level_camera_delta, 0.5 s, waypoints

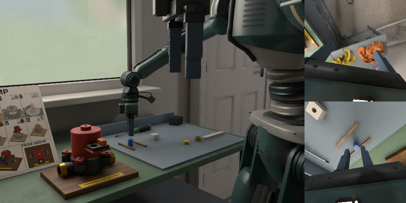R -87 323 1158, -1 100 0, 17 0 -99, 30. L 47 28 467, 0 100 0, 13 0 -99, 110. Base. Camera 393, 0 17 99, 100 0 0

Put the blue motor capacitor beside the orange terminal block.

R498524498500500500504 L500500500 B500500500
